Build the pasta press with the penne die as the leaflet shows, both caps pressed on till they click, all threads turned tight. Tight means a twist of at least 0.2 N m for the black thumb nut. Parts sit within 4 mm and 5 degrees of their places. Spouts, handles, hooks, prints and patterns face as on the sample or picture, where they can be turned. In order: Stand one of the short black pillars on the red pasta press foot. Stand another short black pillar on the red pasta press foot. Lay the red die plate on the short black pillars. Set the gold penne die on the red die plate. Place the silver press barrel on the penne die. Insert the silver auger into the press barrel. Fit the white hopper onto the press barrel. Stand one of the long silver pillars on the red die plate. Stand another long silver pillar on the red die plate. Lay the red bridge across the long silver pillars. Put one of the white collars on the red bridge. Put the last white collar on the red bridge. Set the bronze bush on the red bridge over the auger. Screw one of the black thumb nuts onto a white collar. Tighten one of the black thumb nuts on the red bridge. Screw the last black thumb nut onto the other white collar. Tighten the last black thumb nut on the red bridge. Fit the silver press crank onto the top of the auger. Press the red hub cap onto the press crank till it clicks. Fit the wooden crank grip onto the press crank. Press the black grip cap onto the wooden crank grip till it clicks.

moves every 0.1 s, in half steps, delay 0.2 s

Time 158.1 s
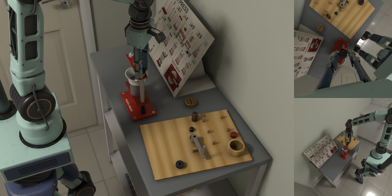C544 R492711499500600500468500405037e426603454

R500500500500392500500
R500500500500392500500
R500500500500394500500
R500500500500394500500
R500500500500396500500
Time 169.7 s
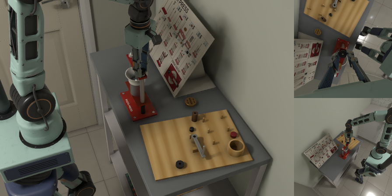C544 R491712499499600500443500418028e426603454

hold
hold
hold
hold
R502482499
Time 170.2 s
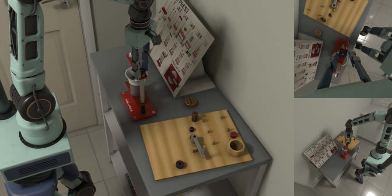C544 R491712499499600500442500419039e426603454

R504462492500498500505
R515458468500490500500
R529466442500480500500
R538500427500476500500
R542534422500474500500
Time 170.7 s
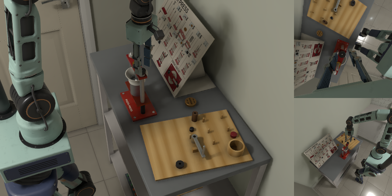C544 R494705495500600500446500416044e424603452

R540558423498474501500
R539566424497474499500
R537566428499474498500
R537566428499474498500
R538566430499476498500
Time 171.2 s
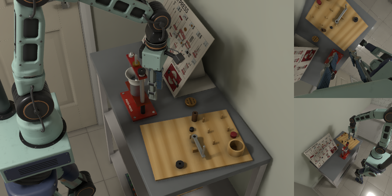C544 R504716474499600500468500405044e429604452

R536566431500476500500
R535566429500476500500
R537566428499476498500
R538568427499476498500
R538566430499474498500
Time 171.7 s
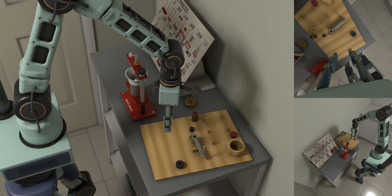C544 R514734454499600500491500400044e445608451

R533560440501476497500
R526552452501480497500
R519540464499488498500
R511530481
R504518492
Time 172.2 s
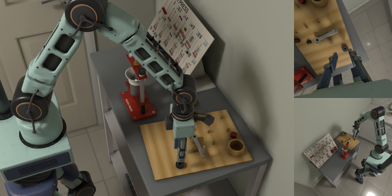C544 R523751437499600501512501401044e462617445

R501510497499500498500
hold
hold
hold
R498518501
R498536501500502500500
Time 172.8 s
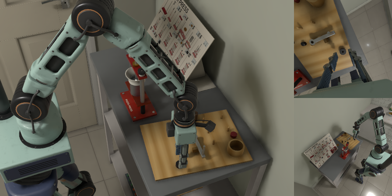C544 R523755436500600500513500401044e465619444

R498540501
R500532500
R500518500
R500506500
hold
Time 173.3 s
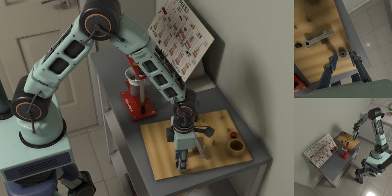C544 R523762436500600500512500401044e470623444

R500500500500500500472
R500500500
hold
hold
hold
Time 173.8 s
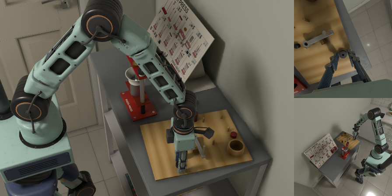C544 R523763436500600500512500401030e470623444

hold
hold
hold
R500480500
R498456501
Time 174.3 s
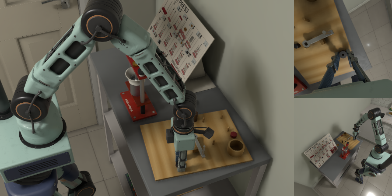C544 R523763436500600500512500401028e470623444

R496428508
R490412521500498500500
R480412542501490502500
R471422562499484503500
R467430574498480501500
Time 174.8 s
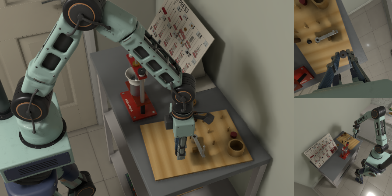C544 R522746439501600500513500401028e460616445

R463432579500480500500
R462434577501480502500
R464436576501482502500
R465434581501482502500
R463434579501480502500
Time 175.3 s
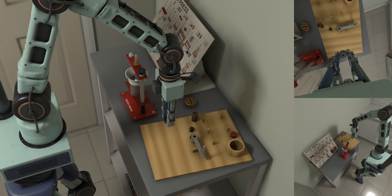C544 R512727459500600500531499405028e442607450

R464434576501480502500
R465436578501482502500
R463438579501482502500
R463440582501480502500
R461448583500478500500
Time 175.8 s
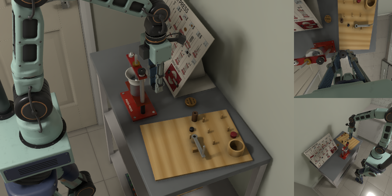C544 R502709481500600500547500412028e429603451

R458456590500478500500
R457464595501478502500
R457474595501476502500
R457486595501476502500
R456500593503476501500
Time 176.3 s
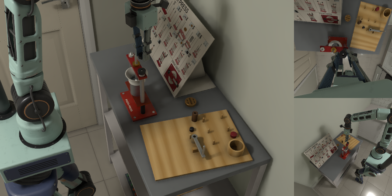C544 R491696505500600499565499424028e424603453

R463522579503480501500
R472540556500488500500
R487544528500494500500
R497536509
R500524500503500501500
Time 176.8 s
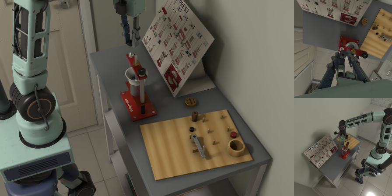C544 R482701526500600499577499436028e429605460

R502512499
hold
hold
R500500500
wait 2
R499508498
R499516498
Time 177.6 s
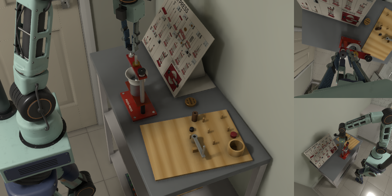C544 R482705526500600500577500436028e431605461

R500516500
R500516500
R500516500
R500514500
R500508500
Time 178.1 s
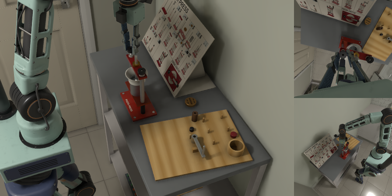C544 R482709526500600500577500436028e432606462

hold
hold
R500500500500540500500
R500500500500582500500
R500500500500598500500
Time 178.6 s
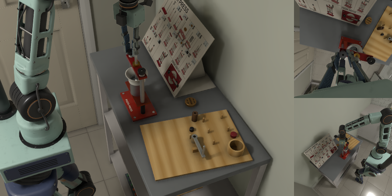C544 R482711526500600500577500436028e432606462

R500500500500596500500
R498500501500596500500
R498500501500596500500
R498500501500598500500
R498500501500598500500
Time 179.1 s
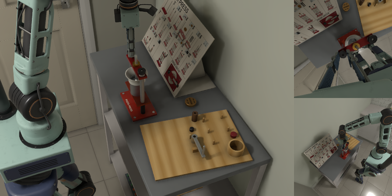C544 R482711526500600500503500400028e431606463

R499500503500598500500
R499502503500598500500
R499502503502596499500
R499502503500598500500
R499502503500600500500
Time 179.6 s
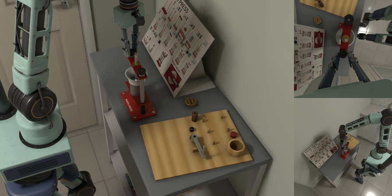C544 R482711526500600500423500436028e430606464

R499502503502598499500
R499502503500596500500
R499502503500592500510
R499502503500556500509
R501500502500510500500
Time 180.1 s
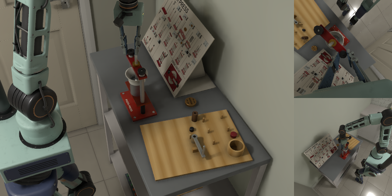C544 R482711526499600500403500523028e429606465

R502500499500456500500
R502500499500414500500
R500500500500398500500
R500500500500394500500
R500500500500394500500
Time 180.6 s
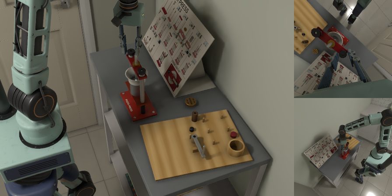C544 R482711526499600500401499514037e429606465

R500500500500392500500
R500500500500396500500
R500500500500392500500
R500500500500394500500
R500500500500394500500
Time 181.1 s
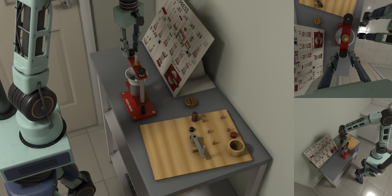C544 R482711526500600500435500424037e430606464

R500500500500396500500
R500500500500394500500
R500500500500392500500
R502500499500394500500
R500500500500396500500
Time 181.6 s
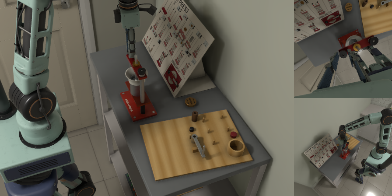C544 R482711526500600500529500404037e431606463

R500500500500394500500
R500500500500394500500
R500500500498394501500
R500500500499394498500
R500500500500396500500
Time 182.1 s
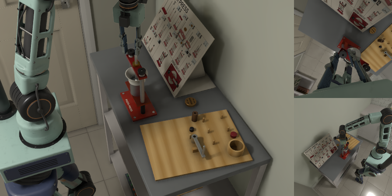C544 R482711526500600500596500473037e433606462

R500500500500394500500
R500500500500394500500
R500500500500392500500
R500500500500394500500
R500500500500394500500
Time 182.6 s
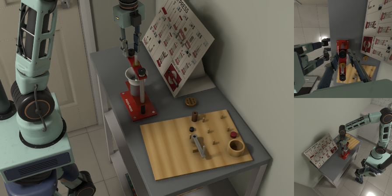C544 R482711526500600500575500567037e435606460

R500500500500396500500
R500500500500394500500
R500500500500400500479
R500500500500438500500e512502492
R500500500500476500500
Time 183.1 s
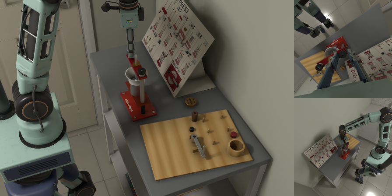C544 R482711526500600500484500599037e437606459

hold
hold
hold
hold
R501500502500544500500
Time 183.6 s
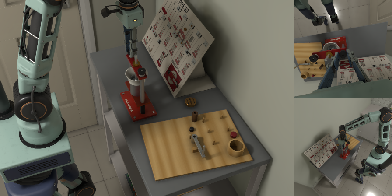C544 R482711526500600500456500590028e438607458

R501500502500590500500
R501500502502608499500
R501500502502608499500
R501500502500606500500
R501500502500606500500
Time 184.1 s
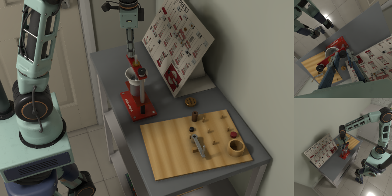C544 R482711526499600500508500600027e437606459

R501500502500606500500
R501500502499606498500
R501500502499606498500
R501500502500606500500
R501500502500608500500
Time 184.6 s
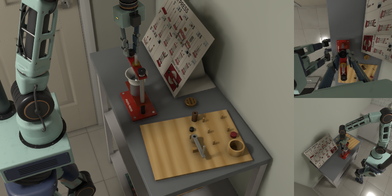C544 R482711526499600500589501546027e435606461

R501500502499606498500
R501500502499606498500
R501500502500606500500
R501500502500608500500
R501500502499606498500
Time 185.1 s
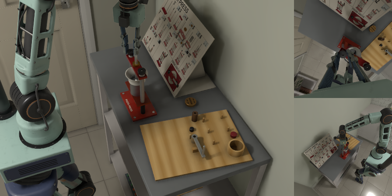C544 R482711526499600500587501451027e433606462

R501500502499606498500
R501500502500608500500
R501500502500608500500
R501500502500608500500
R501500502500606500500
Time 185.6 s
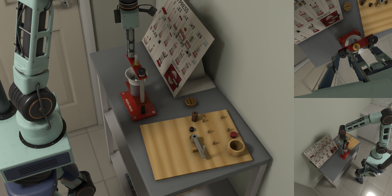C544 R482711526500600500505500400027e431606463

R501500502500604500500
R501500502500606500500
R501500502500608500500
R501500502500606500500
R501500502500606500500
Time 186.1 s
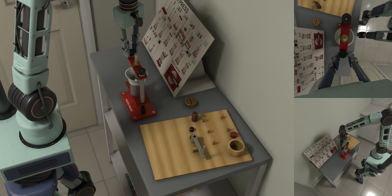C544 R482711526500600500418500443027e430606464

R501500502500606500500
R501500502500602500510
R501500502500560500509
R501500502500512500500
R501500502500456500500
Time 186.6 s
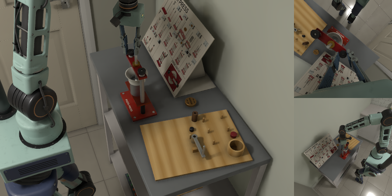C544 R482711526500600500407500536028e429606465

R499500498500414500500
R499500498500396500500
R500500500500392500500
R500500500500394500500
R500502500498394501500
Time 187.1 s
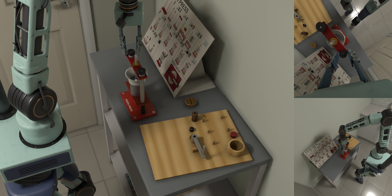C544 R482711526500600500400500493037e429606465

R499500498500394500500
R500500500500394500500
R500500500500394500500
R500500500500392500500
R500500500500394500500
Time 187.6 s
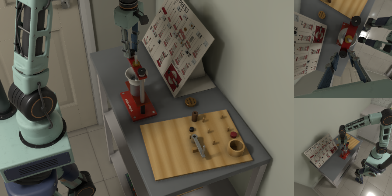C544 R482711526500600500452500412037e430606464

R500500500500394500500
R500500500500394500500
R500500500500394500500
R500500500499394498500
R500500500499394498500
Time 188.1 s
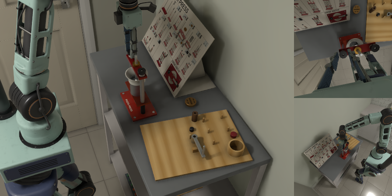C544 R482711526500600500549501413037e432606463

R500500500498394501500
R502500499498394501500
R500500500500394500500
R500500500500394500500
R500500500500394500500
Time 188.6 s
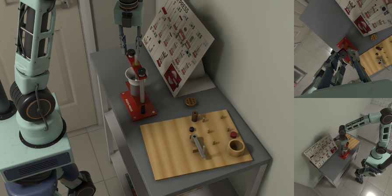C544 R482711526500600500600500494037e434606462

R500500500500392500500
R500500500500394500500
R500500500500396500500
R500500500500394500500
R500500500500396500500
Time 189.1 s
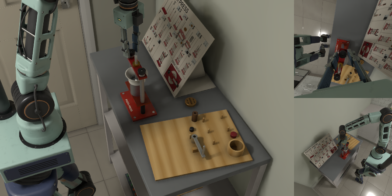C544 R482711526500600500559500581037e435606460

R500500500500392500500
R500500500500402500479
R500500500500438500500
R500500500500474500500
hold
